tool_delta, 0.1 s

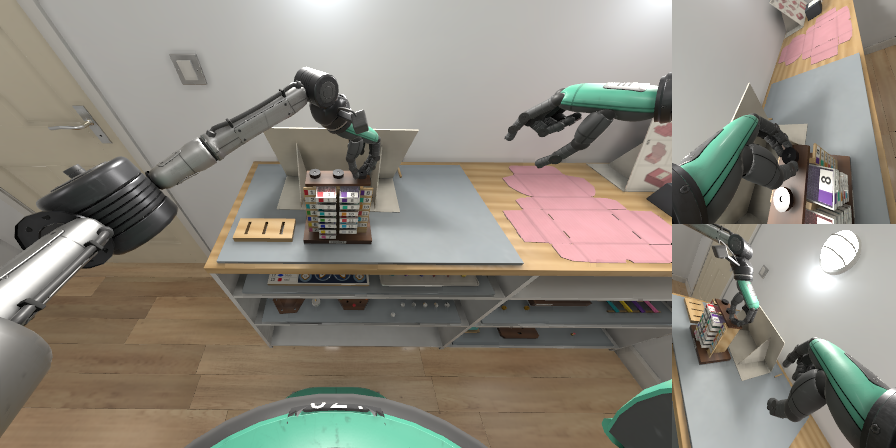R 345 203 374, -22 94 28, -60 -35 72, 35, tips 15 12 124, 15 81 125, 7 44 74, -10 40 66, -21 39 60. L 61 316 469, 0 100 0, -83 0 -55, 17, tips 19 -30 124, 23 -64 125, 6 -59 124, -10 -42 56, -21 -41 52. Base. Head 0 45. Camera 544, 0 74 68, 100 0 0

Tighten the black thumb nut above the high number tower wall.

R500499500500500500501t500500500i500500500m500500499r500500500l500500500 L501500499500500501485t496475490i499514496m500507496r500500499l500499499 B500500500
